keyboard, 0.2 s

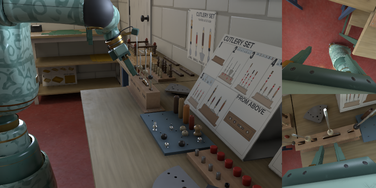R -36 282 1083, 46 88 10, 22 -1 -98, 33. L -260 212 1430, 0 100 0, 24 0 -97, 110. Base. Camera 402, 0 33 94, 100 1 0

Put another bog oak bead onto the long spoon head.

R> d6 f8 s46 e1
